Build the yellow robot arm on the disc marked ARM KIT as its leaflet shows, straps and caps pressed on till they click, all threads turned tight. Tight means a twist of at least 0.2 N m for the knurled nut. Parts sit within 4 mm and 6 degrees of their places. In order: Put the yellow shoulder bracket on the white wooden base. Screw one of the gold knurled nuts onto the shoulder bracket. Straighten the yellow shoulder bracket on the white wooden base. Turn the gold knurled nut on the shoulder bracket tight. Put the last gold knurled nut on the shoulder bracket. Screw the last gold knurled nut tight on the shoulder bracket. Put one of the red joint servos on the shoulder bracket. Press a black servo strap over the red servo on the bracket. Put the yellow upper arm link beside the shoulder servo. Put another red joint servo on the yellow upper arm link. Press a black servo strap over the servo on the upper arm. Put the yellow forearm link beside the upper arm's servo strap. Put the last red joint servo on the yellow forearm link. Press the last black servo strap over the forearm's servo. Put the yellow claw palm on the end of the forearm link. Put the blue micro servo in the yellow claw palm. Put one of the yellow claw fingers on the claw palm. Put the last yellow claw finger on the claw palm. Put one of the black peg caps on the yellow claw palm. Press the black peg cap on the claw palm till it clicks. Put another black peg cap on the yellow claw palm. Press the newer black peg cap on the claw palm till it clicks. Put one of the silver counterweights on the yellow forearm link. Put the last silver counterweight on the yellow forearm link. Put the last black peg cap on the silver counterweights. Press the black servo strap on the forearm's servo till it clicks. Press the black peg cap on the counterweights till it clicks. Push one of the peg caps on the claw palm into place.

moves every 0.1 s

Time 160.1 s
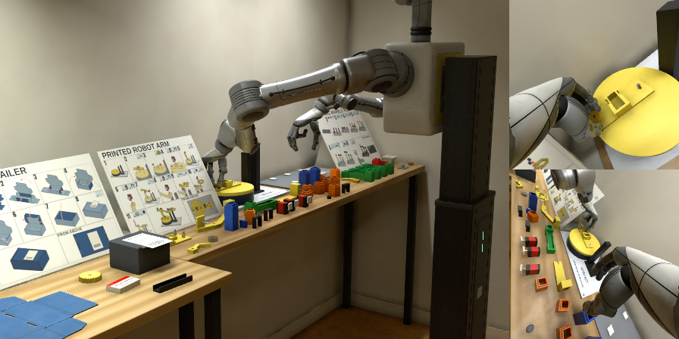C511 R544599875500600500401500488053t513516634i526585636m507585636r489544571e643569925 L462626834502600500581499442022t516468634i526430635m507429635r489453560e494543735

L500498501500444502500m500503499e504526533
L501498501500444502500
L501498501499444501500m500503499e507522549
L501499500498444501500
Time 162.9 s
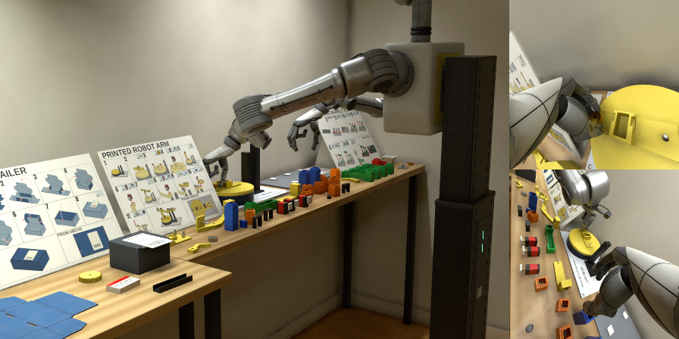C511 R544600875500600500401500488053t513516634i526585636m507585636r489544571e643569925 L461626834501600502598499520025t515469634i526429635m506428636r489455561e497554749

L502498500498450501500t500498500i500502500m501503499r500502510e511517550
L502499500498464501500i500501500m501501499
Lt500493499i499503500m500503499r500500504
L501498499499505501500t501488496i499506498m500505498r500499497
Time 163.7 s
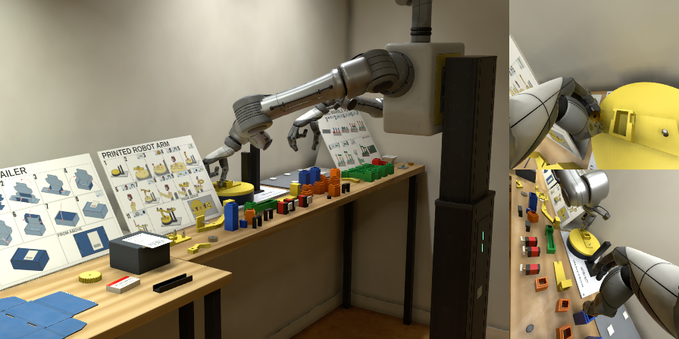C511 R545600875500600500401500488053t513516634i526585636m507585636r489544571e643569925 L462626834500600499600500497019t516466633i526430635m507431634r489456565e496554749

L501498499501555500500t501485496i499508498r500499497
L501498499501555500500t501485496r500499497e496476464
L501498499501555499500t501486496r500499497
L502498500501556498500t500486496
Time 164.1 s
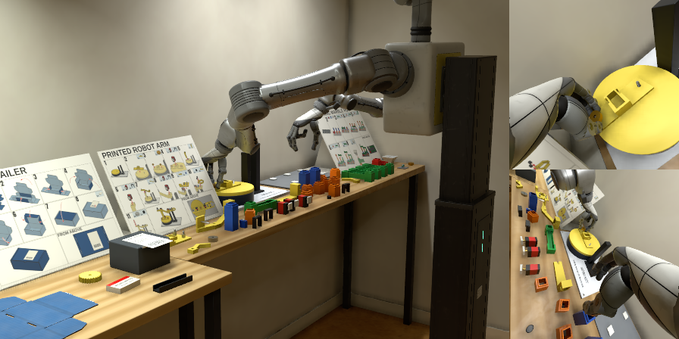C511 R544600875500600500401500488053t513516634i526585636m507585636r489544571e643569925 L462626834500600498565499424018t516465634i526430635m507431635r489455562e494543735

L502498500502549499500t500487496r500499498e492457507
L502498500502534499500t500488496i499507498
L501497500501519500500t500488496m500506498
L501497500501508500500t500488496
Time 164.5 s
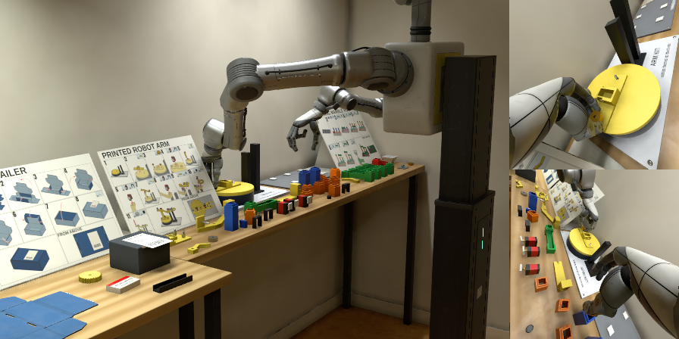C511 R544600875500600500401500488053t513516634i526585636m507585636r489544571e643569925 L461626834499600500525500403019t516466634i526431635m507432635r489454560e491528739

Lt500487496
Lt500487496
Lt500487496
Lt500493498i499504499m500503499
Lt500499500i500501500m500501500
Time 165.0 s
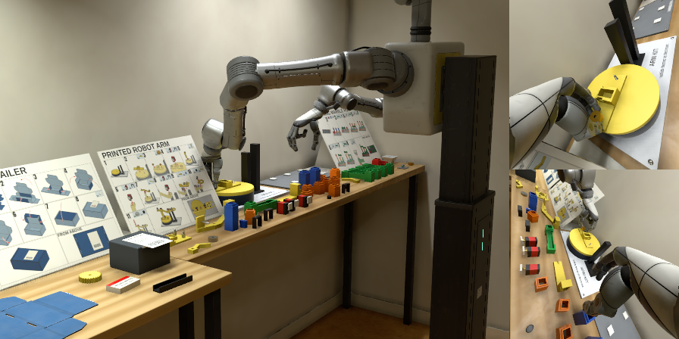C511 R544600875500600500401500488053t513516634i526585636m507585636r489544571e643569925 L461626834500600500525500403019t516466634i526430635m507431635r489454560e491526739

L503498500500496500500t500501500i500499500m500499500
L503499500500486500500
L503500500499472500500t500500499i500498500m500499500
L502500500500457500500i500499500m500499500
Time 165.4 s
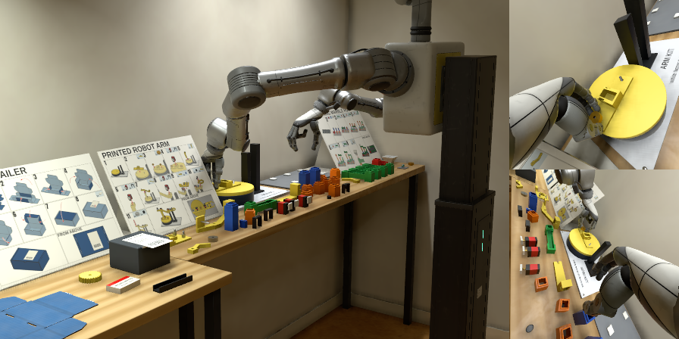C511 R544600875500600500401500488053t513516634i526585636m507585636r489544571e643569925 L462626834501600500545499411023t515468634i526429635m507429635r489454560e493536734

L501499500500448501500e508541503
L500499500500445501500
L501500500500444501500e504527533
L501500500499444501500
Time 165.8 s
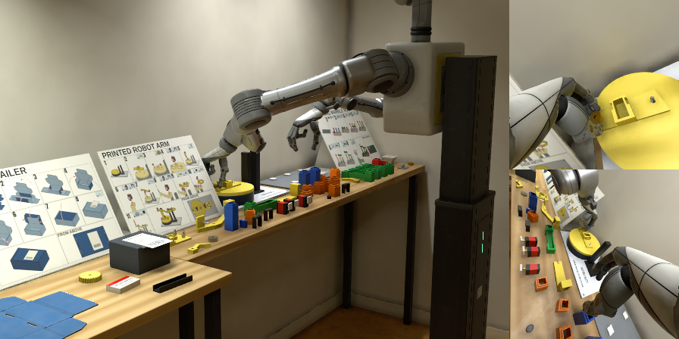C511 R544600875500600500401500488053t513516634i526585636m507585636r489544571e643569925 L462626834501600501595499470023t516468633i526429635m507429635r489454560e495550739

L501499501499444501500
L502499501498444501500e510519555
L502499500498451501500t499503501i500502500m500503500r500503511
L501498500498466501500t500500501i500501500m500501500
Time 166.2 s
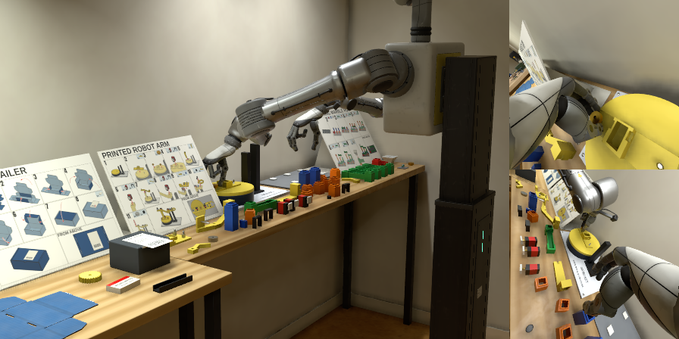C511 R544600876500600500401500488053t513516634i526585636m507585636r489544571e643569925 L461626835500600502588499547024t515469633i526429635m507429635r489455563e499559759

L502500499498485500500t500493498i499504499m500504498r500501506
L502499498498505500500t501485496i499506498m499507497r500499498
L502499498499525501500t501488497m499506498r500500497
L501499498500542501500t500489497m499507498r500500497e490486465
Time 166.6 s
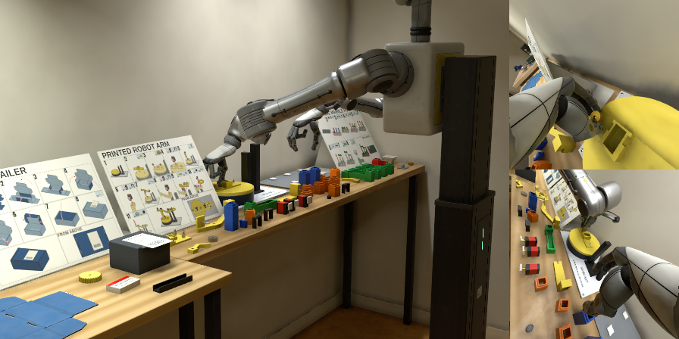C511 R544600876500600500401500488053t513516634i526585636m507585636r489544571e643569925 L462626835500600500590500544019t516466633i525431635m506430635r489456567e499559758

L501499498500552500500t500488497i499506499r500500497
L501499497500555499500t500487496i499507498m500509497r500500497e492479454
L501499497501555499500t500487496r500499497
L501499498501556500500t500487496r500499497e495476465
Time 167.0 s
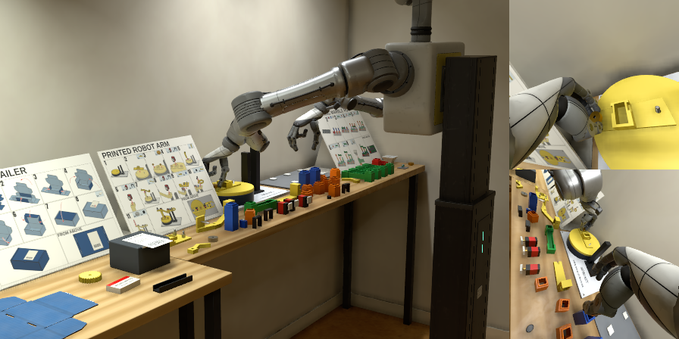C511 R544600875500600500401500488053t513516634i526585636m507585636r489544571e643569925 L462626834500600499594500467018t516466633i525432634m506431635r489456564e495550740

L501499498501556500500t500487496
L501500498501556499500t500486496r500499498
L501499498501549499500t500492498i500503499m500505498r500499500e491458508
L501499499502534499500t500499500i500501500m500501500r500500501
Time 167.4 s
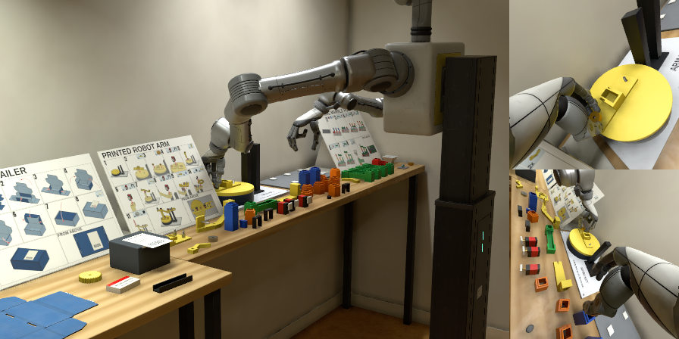C511 R544599875500600500401500488053t513516634i526585636m507585636r489544571e643569925 L462626834499600499542499409018t516466633i525432634m506431635r489455561e493535735

L500499499t500501500i500499500m500499500
L501499499500494500500
L502500499500475500500i500499500m500499500
L501499499500458500500e508542492
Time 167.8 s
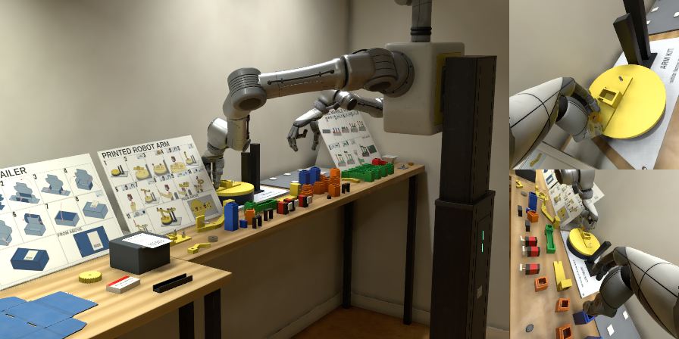C511 R544600876500600500401500488053t513516634i526585636m507585636r489544571e643569925 L462626834500600500545500411021t516468633i525431634m506429635r489455562e493537734

L500499499500448500500
L500499501500444501500
L500499501500443502500e505529533
L501499501500444502500
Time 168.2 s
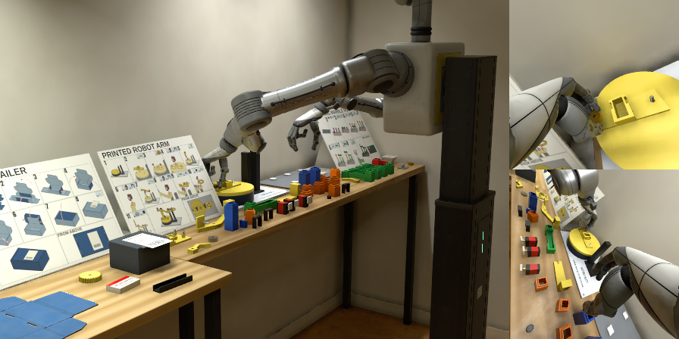C511 R544600875500600500401500488053t513516634i526585636m507585636r489544571e643569925 L462626834501600501595499470022t516468633i526430635m506429635r489455562e496551739

L501498501499445501500i499502500e507521550
L501498500498444500500
L501498500498451501500t500502501i500498501m501503500r500502509
L501498500498465501500t500495499i501500500m500502499
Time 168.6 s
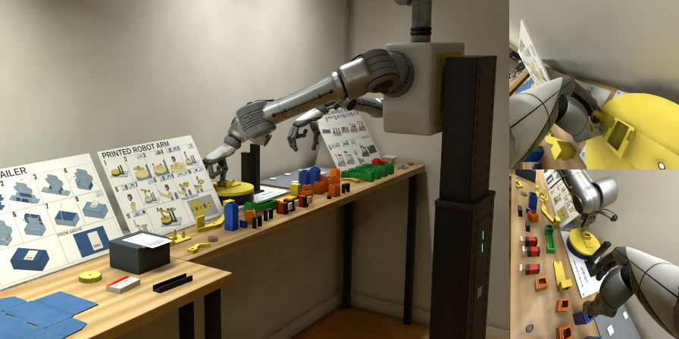C511 R544600875500600500401500488053t513516634i526585636m507585636r489544571e643569925 L461626834501600502588499547023t515469634i525430635m507430635r489456565e500560758

Lt501489498i500504499m500505498r500500503
L501498500499505501500t501484495i499508498m500507497r500500497e498495501
L501498499500525501500t501488497i499506498m500506498r500500497
L501498499500542501500t500490497r500500497
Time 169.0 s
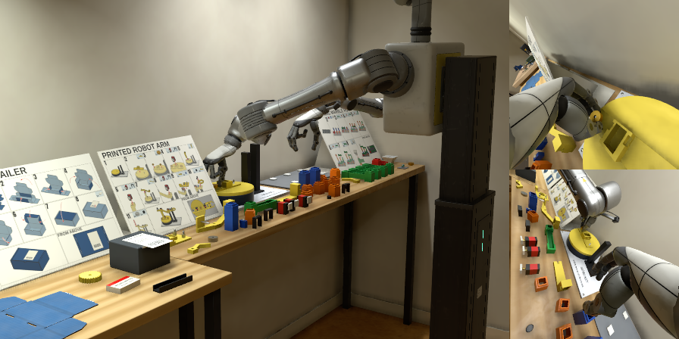C511 R545600876500600500401500488053t513516634i526585636m507585636r489544571e643569925 L462626834500600500590500544018t516465633i526430635m507431635r489457567e499559758

L500499499500551500500t500491497r500500497e490481457
L500499499500555500500t500489497i499507499m500507498r500499497
L501498499501556500500t501486496r500499497
L501498499501555499500t501485496r500499497e495476464
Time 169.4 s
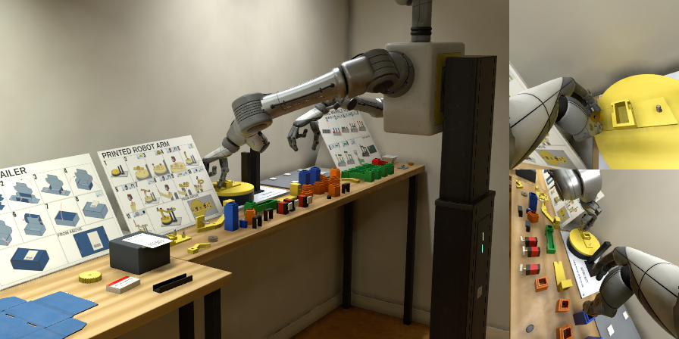C511 R544600875500600500401500488053t513516634i526585636m507585636r489544571e643569925 L462626834499600499594500466018t516466633i526431635m506432635r489456563e496551740

L502499499501555499500t501486496i499507498r500499498
L502499500501556499500t500488497i499506498e493463490
L502499500502549499500t500490497m500505498r500498499
L502498500502534499500t500491497i499505498
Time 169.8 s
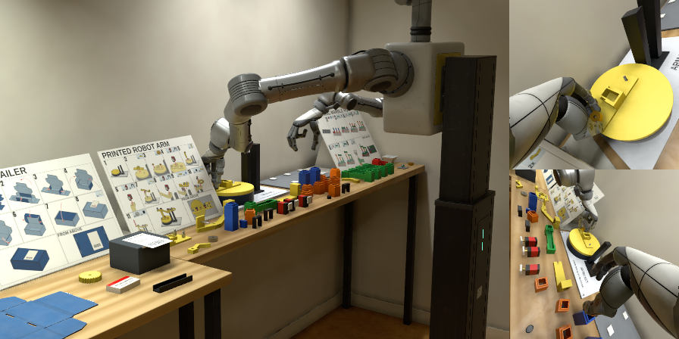C511 R544600875500600500401500488053t513516634i526585636m507585636r489544571e643569925 L462626834499600499542500409018t516465634i526431635m506431635r489454561e493536734

L501498500501519499500t500491497i499504498
L501498500500508500500t500490497i499504499
L502498500500502500500t500487497i499506499m500506498
Lt500486496m500507498
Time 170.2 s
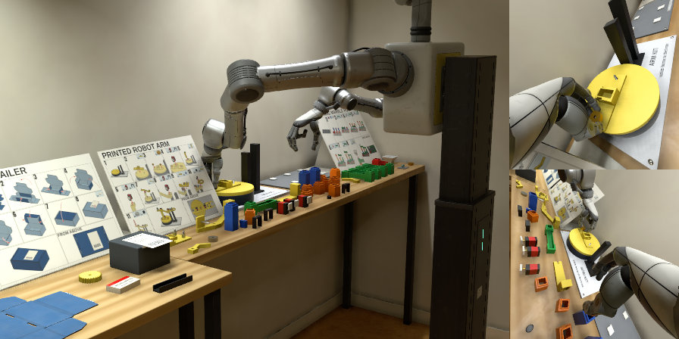C511 R544600875500600500401500488053t513516634i526585636m507585636r489544571e643569925 L461626834500600500525500403018t516466634i526431635m506431635r489453560e492529738

L502498500t500486496i499507498
Lt500492498i499504499m500504499
Lt500499500i500501500m500500499
L503499500500496500500t500501500i500499500m500499500
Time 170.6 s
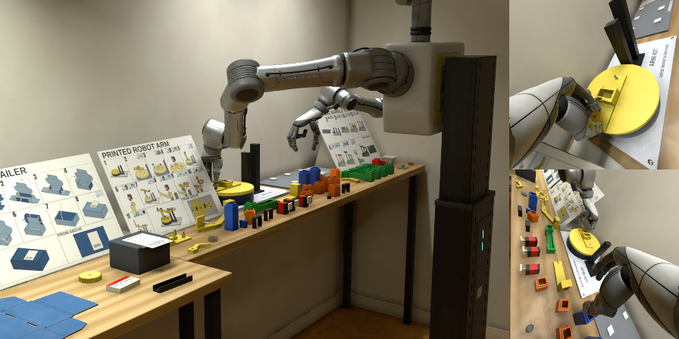C511 R544600875500600500401500488053t513516634i526585636m507585636r489544571e643569925 L461626834500600500526500403020t516467634i526431636m506431635r489453560e491529738

L503499500500486500500
L503500500500472500500t500500499i500499500m500499500
L502500500500457500500t500501500i500498500e509544491
L500499500500448501500
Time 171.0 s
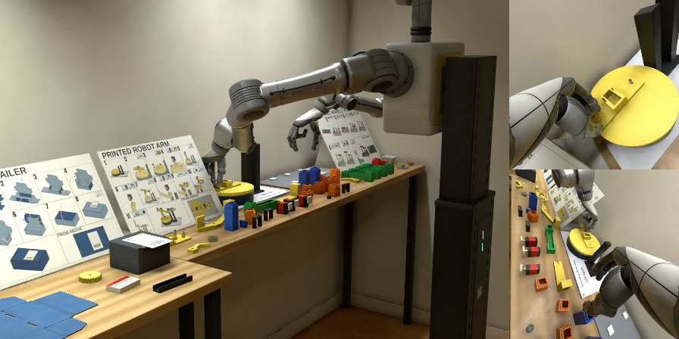C511 R544600875500600500401500488053t513516634i526585636m507585636r489544571e643569925 L462626834501600500568499427023t516468634i526429635m506428635r489453560e494542733

L500499501500445501500m500500499e506533521
L501499501500444501500
L501499501499444501500e506525543
L501499500499444501500r500501502
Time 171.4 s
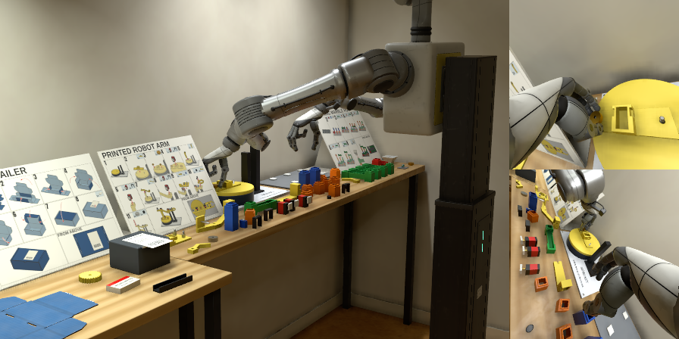C511 R544600875500600500401500488053t513516634i526585636m507585636r489544571e643569925 L462626834501600502600499501024t515469634i526428635m506428634r489453561e497554744

L501499500498444501500t500501500m500500501r500502505e510520554
L501500500498451501500t500498500i500503500m501501501r500503510
L502499500498465501500t500501500i500501500
Lt500495499i499502499m500501499
